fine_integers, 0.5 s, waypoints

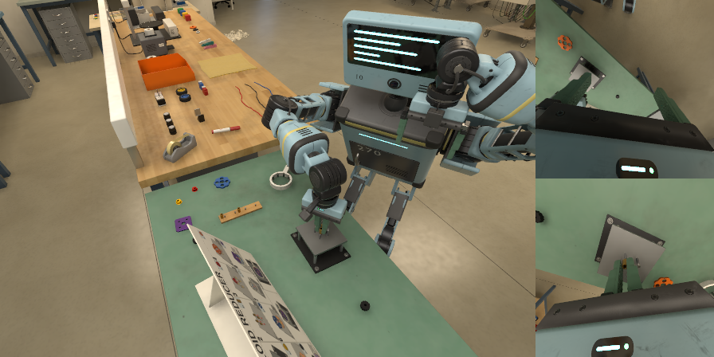R 564 -32 120, 0 0 -100, 10 -100 0, 9. L 378 137 363, 0 1 -100, 0 100 1, 110. Base. Camera 1067 167 809, -59 -45 -68, -57 82 -5
56365,-3152,11972,-31374,-1497,-11,902,37792,13717,36340,-11,-31395,-111,11000,0,0,0

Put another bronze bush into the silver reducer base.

56365,-3152,11172,-31377,-1498,-5,0,37815,13718,36303,1,-31417,-3,11000,2,-3,1
